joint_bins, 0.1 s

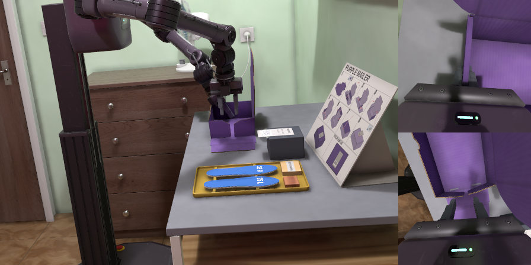R joints 79 34 -104 88 -63 -5 61, 490 -120 110, 3 14 -99, 99 -14 1, 42. L joints 41 44 -82 95 -28 -49 106, 492 160 21, 49 0 -87, 0 -100 -1, 9. Torso joints 900. Base. Camera 520 -1882 567, -8 95 -29, 99 5 -9

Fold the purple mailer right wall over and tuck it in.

130 138 127 139 132 126 141 62 128 130 130 132 124 126 130 13 126 128 128 128
